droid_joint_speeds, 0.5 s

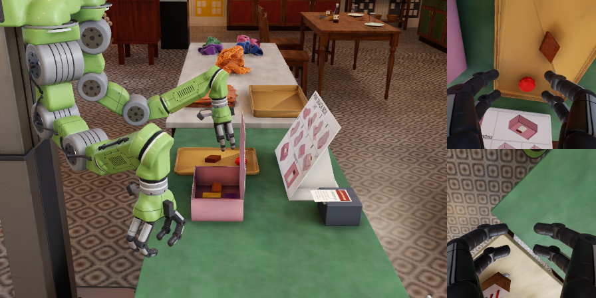R joints 47 -14 78 52 114 155 17, 366 -502 160, 0 0 -100, 65 76 0, 34, tips 18 -25 131, 18 25 130, -18 25 131, -18 -25 131. L joints 10 -6 49 74 128 138 38, 522 273 107, 15 2 -99, -18 98 0, 69, tips 19 42 146, 18 -43 147, -18 -42 146, -18 42 147. Torso joints 712. Base. Camera 513 -1434 797, 0 92 -39, 100 0 1

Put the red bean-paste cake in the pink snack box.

[0.01, -0.02, 0.01, 0.01, 0.00, 0.00, -0.01, 0.73, 0.000, 0.000, 0.000, 0.000, 0.000, 0.000, 0.000, 0.000, 0.000, 0.000, 0.000, 0.000, 0.03, 0.44, -0.37, -0.23, 0.16, -0.32, 0.58, 0.45, 0.000, 0.000, 0.000, 0.000, 0.000, 0.000, 0.000, 0.000, 0.000, 0.000, 0.000, 0.000, 0.000, 0.000, 0.000, 0.000]
